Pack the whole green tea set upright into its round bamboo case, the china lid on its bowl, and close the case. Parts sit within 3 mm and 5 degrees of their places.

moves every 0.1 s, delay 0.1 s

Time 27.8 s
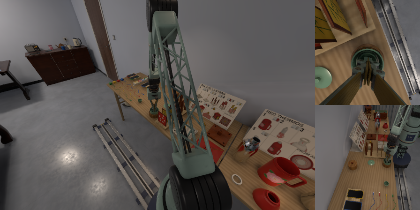C540 R493688456500600500402500478000e506501399

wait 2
R500494500
R500488500
R500481500
R499477501
R495478506499499500500
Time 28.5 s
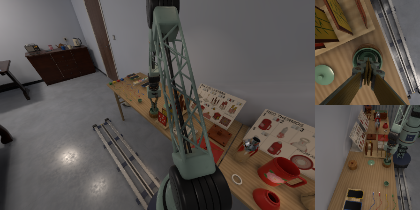C540 R493681456500600501402500478000e507496395

R488482515
R479488526499498500500
R471493533500497500500
R469498537500497500500
R469501538501497500500
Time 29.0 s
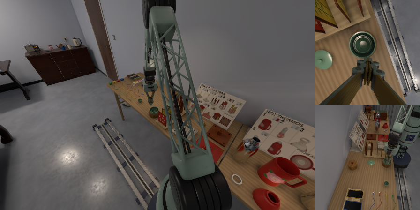C540 R481674470500600499403500474000e501500397

R468503538501497500500
R468505537501497501500
R469506538502497501500
R469507537502497501500
R469510537502498501500
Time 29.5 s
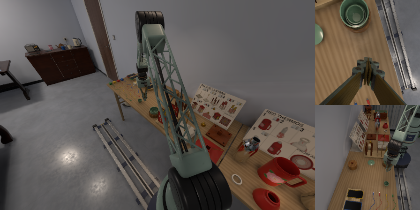C540 R463676490501600498405500468000e491516406

R470513537502498501500
R471514534
R475515530503498501500
R483516521
R490514512
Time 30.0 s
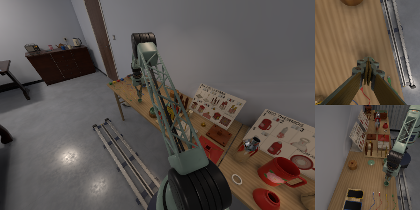C540 R449684506501600498406501465000e483536414

R496508505
hold
hold
hold
R500509500
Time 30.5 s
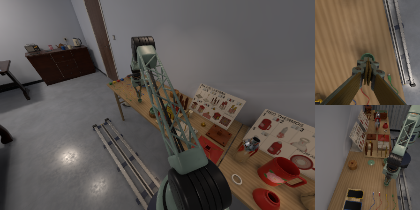C540 R448686508500600500406500465000e482537415

R500517500
R500518500
R500512500
R500508500
R500507500
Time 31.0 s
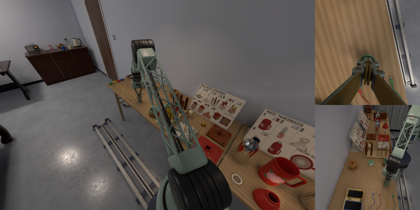C540 R448693508500600500406500465000e482541416

hold
hold
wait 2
R500500500500500500519
hold
hold
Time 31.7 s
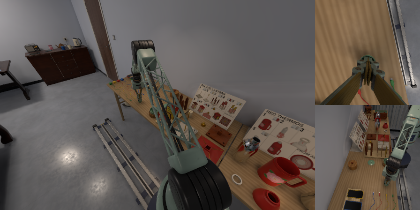C540 R448694508500600500406500465000e482542416

hold
hold
hold
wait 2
R501493500
R502485498
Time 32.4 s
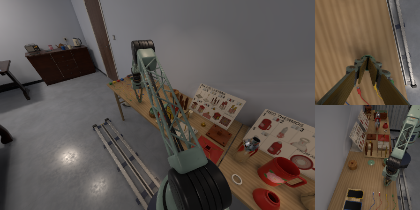C540 R448693508500600500406500465017e482541416

R505475494
R508469489
R516465482499501500500
R523466474499502500500
R528472468499502500500
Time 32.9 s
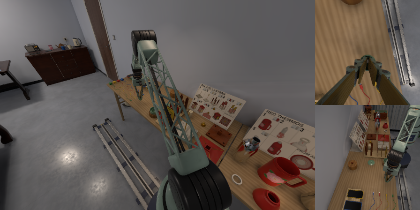C540 R454678501500600501406500466017e487522409

R530477464499502500500
R532483463498503500500
R533487461497503499500
R533491461497503499500
R534495460498503499500
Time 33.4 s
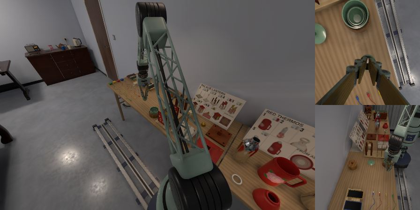C540 R471668481499600502404499471017e498501397

R534498460498503499500
R533501461497503499500
R531505464497503499500
R528509467498503499500
R520511477
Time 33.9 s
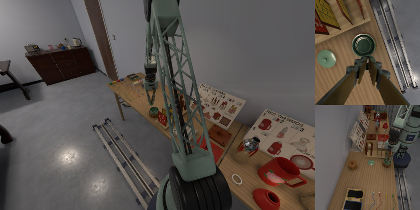C540 R489668461499600502403499476017e508490389

R511511487
R504508495
R502503498498501499500
hold
R500500500499500499500
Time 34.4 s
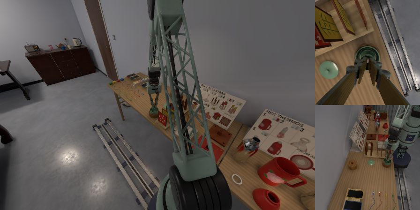C540 R494672456499600500402499478017e509490390

hold
hold
R500512500
R500524500
R500526500
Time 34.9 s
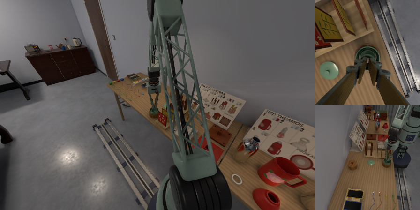C540 R494676456500600500403500478017e508494393

R500520499
R500515500
R500513500
R500509500
R500506500
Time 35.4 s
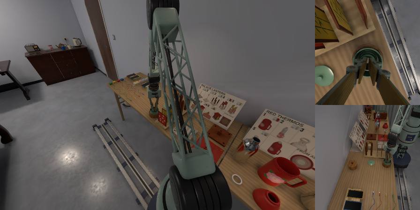C540 R494686456500600499402500478017e507500398

R500503500
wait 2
R500500500500500500490
R500500500500500500490
R500500500500500500490
hold
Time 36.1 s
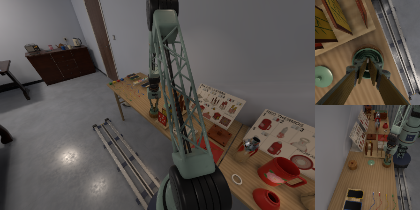C540 R494687456500600500402500478012e507500398

R500500500500500500495
hold
hold
hold
R500497500
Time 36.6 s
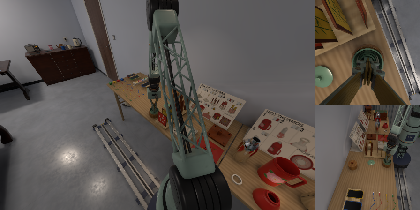C540 R494687456500600500402500478000e507500398

R500491500
R500484500
R500479500
R500483500
R500492500
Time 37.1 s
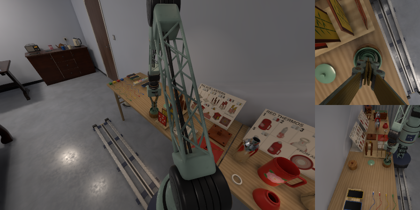C540 R494679456500600500402500478000e507496395

R500499500
hold
hold
R508494507502501500540
R517490515503503501540
R527492524504505501540
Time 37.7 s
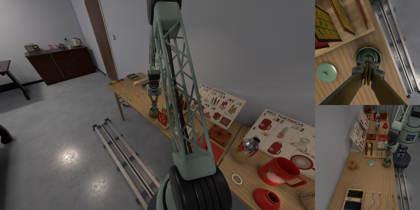C540 R496677458500600502402500479000e511493393

R534499531506506501540
R537504533507506501529
R537506533507506501500
R537509533507506500500
R537510533507506499500
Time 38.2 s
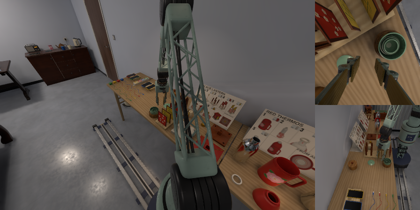C540 R514677475498599511401499490048e524497399

R534513531507505499500
R529515527507504499500
R521514519505503499500
R512512511503502499500
R506507505
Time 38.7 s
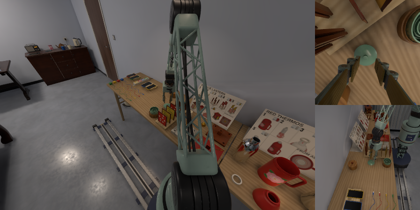C540 R529684489499598519400499497048e532505405

hold
hold
hold
R499510501
R499519501
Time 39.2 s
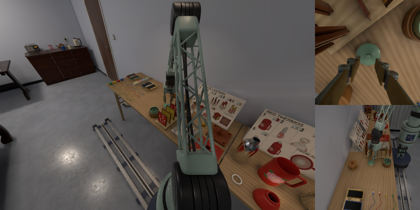C540 R530686489499598521400500498048e532506406

R500521501
R500514499
R500509499
R500507500
R500503500
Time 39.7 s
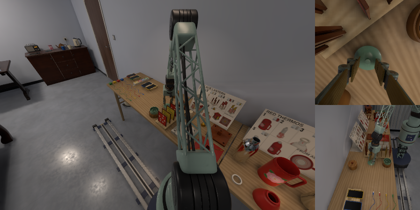C540 R530695489500598521400500498048e532512410

hold
hold
hold
R500500500500500500465
hold
hold
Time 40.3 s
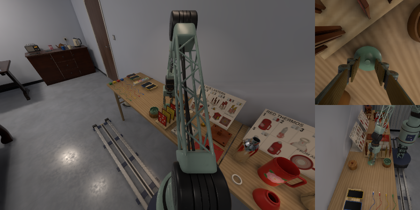C540 R530695489500598521400500498038e532512410

hold
hold
hold
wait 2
R500493500
R499485499
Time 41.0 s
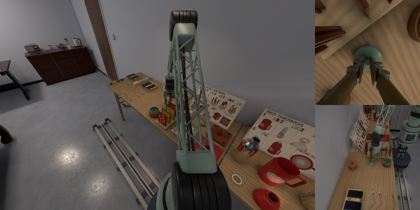C540 R530694489500598521400500498018e532511409

R496477496500499500500
R492473493
R486468487499498500500
R479468481499497500500
R473472477499496500500
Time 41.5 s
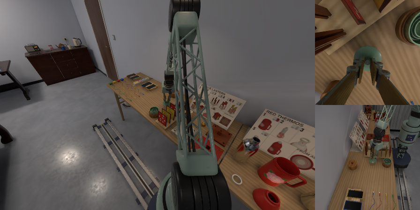C540 R525680485499598522400500495018e530501402

R470478473499496500500
R469483471499495500500
R468487470499495501500
R466491470498494501500
R466495470498494501500
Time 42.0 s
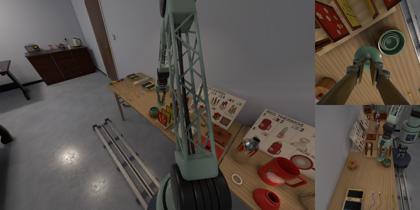C540 R507670468497597522401500486018e518486388

R468500471498495500500
R472504474499495500500
R480507482499496501500
R488508489
R495506496498499501500
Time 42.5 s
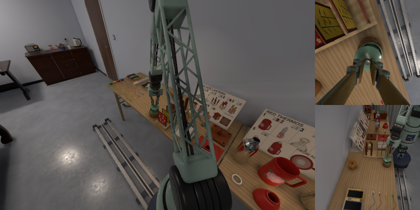C540 R494672455496598521402501479018e510484384

hold
R500499500
hold
R500501500501500500500
R500508500
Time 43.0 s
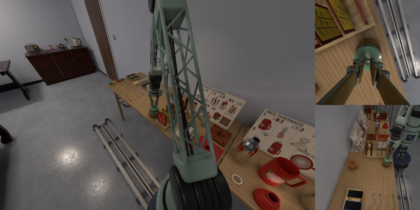C540 R494672455495598520402500478018e510485385

R500514500
R500513500
R500509499
R500505500
R500504501
